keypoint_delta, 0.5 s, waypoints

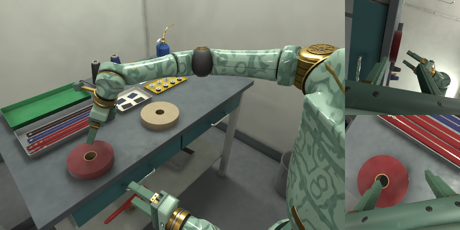R -260 470 537, -43 90 -2, -4 0 100, 90. L -102 516 329, -83 0 56, 0 -100 -1, 60. Camera 556, 0 61 80, 100 0 0

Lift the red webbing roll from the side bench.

R493513500500500501502501501 L499500500502500500500500499
